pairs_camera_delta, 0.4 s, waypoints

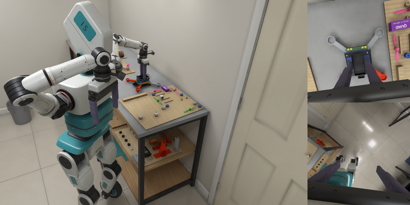R -207 45 1057, -3 84 54, -46 47 -75, 128. L -91 -228 2074, -3 84 54, 49 49 -73, 41. Base. Camera 1020, 3 -84 -54

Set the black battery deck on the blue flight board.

L: position x=+0 y=+10 z=+6 grip=-10 | base forward=+0 left=+0 turn_left=+0.0
